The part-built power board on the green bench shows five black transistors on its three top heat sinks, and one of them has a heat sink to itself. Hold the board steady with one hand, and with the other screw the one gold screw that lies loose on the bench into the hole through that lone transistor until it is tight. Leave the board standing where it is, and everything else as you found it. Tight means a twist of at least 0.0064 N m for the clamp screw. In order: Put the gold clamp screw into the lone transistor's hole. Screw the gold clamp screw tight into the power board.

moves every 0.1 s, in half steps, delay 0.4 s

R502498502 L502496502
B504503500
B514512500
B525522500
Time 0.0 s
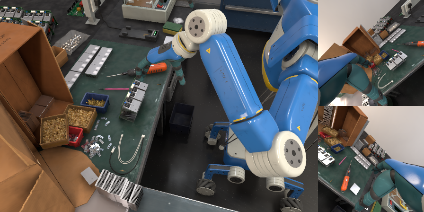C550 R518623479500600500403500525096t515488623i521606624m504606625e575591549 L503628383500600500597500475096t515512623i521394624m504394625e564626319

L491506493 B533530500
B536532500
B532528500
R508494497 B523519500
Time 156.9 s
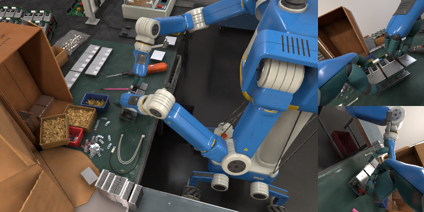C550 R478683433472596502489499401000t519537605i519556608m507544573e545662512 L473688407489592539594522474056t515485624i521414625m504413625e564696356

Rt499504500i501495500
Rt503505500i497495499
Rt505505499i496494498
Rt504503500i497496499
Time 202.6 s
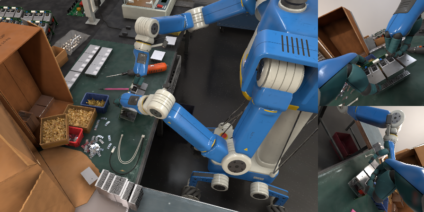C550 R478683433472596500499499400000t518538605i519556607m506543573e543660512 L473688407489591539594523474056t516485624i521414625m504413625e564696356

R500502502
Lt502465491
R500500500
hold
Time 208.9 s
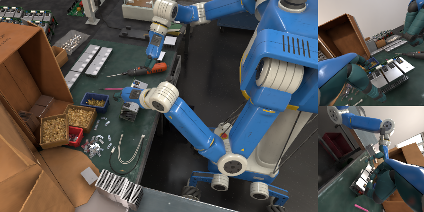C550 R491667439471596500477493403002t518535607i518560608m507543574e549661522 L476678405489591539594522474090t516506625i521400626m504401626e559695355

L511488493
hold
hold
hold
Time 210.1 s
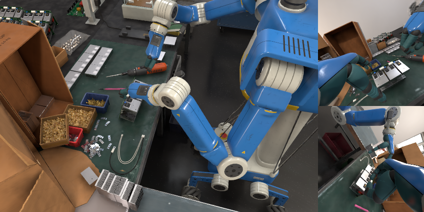C550 R491667439471596500477493403002t518535607i518560608m507543574e549661522 L483668400490591539594522474090t516506625i521400626m504401626e558693351

hold
hold
hold
hold
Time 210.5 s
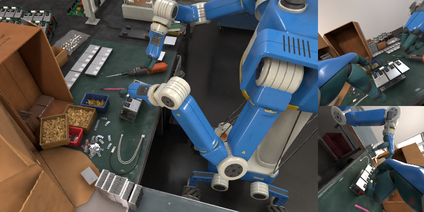C550 R491667439471596500477493403002t518535607i518560608m507543574e549661522 L483668400489591539594522474090t516506625i521400626m504401626e558693351

hold
hold
hold
hold
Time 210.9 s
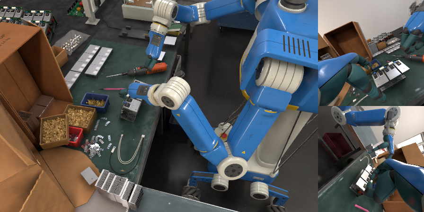C550 R491667439471596500477493403002t518535607i518560608m507543574e549661522 L483668400489591539594522474090t516506625i521400626m504401626e558693351

done
